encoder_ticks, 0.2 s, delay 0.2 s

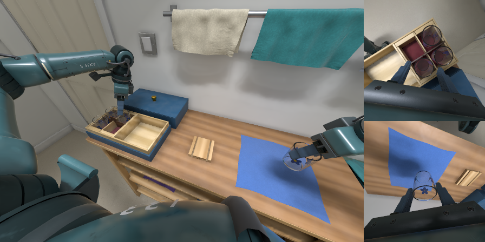R joints 108 65 -92 130 -87 80 -143, 394 -203 161, 29 17 -94, -48 88 0, 57. L joints 116 67 -116 95 -87 106 -21, 408 447 123, -24 24 -94, 71 71 0, 67. Torso joints 320. Base. Head 22 42. Camera 107 31 435, 69 28 -67, 38 -93 0
3277,2786,1001,3527,1062,2960,424,57,3367,2810,732,3126,1056,3255,1814,67,320,0,0,2048,2299,2525

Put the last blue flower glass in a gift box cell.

3277,2786,1002,3527,1063,2960,424,52,3405,2828,766,3174,1063,3284,1716,67,320,0,0,2048,2299,2525
